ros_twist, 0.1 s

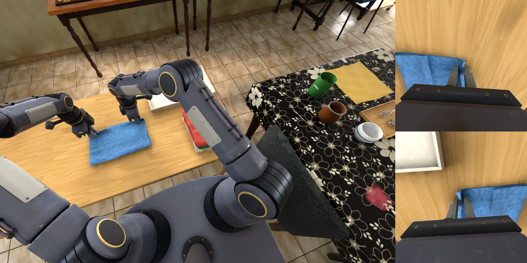R 555 101 15, -2 3 -100, -100 -4 2, 14. L 545 301 16, -2 -4 -100, 100 5 -2, 14. Base. Camera 35 -20 726, 45 -16 -88, -33 -94 0

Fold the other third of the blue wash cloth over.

right_twist: {linear: {x: -0.005, y: -0.003, z: -0.001}, angular: {x: 0.00, y: 0.00, z: 0.00}}
right_gripper: {position: 0.010}
left_twist: {linear: {x: -0.008, y: -0.006, z: 0.001}, angular: {x: 0.06, y: -0.03, z: -0.07}}
left_gripper: {position: 0.010}
cmd_vel: {linear: {x: 0.000, y: 0.000}, angular: {z: 0.00}}
